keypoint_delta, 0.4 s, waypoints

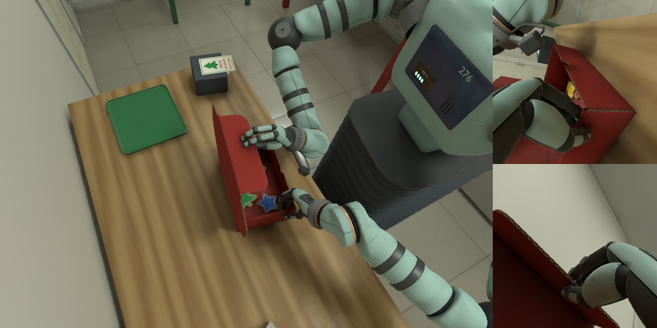R 28 545 352, -96 13 -27, -12 -99 -4, 0, tips 13 36 103, 18 49 106, 3 49 107. L 132 689 246, -44 90 -8, 30 6 -95, 6, tips 12 -28 104, 18 -46 105, 3 -47 105. Base. Camera 759, 4 87 48, 100 -5 0

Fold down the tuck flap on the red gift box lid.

R499500499502510501500497500t500496500i500503499m500504499 L500499499502500495498500507t500503500i500497500m500497500 B500500500
